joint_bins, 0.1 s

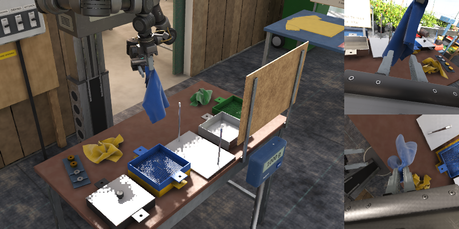R joints 101 7 -103 113 -69 3 126, 431 -15 341, 3 11 -99, 94 -34 -1, 10. L joints 2 31 -96 126 69 -10 -4, 314 70 231, 88 -45 -15, -46 -89 0, 36. Torso joints 928. Base. Camera 1512 -997 1049, -58 60 -55, 72 70 1

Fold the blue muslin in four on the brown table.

129 126 126 126 129 129 136 13 122 121 134 126 131 129 121 84 129 128 128 128
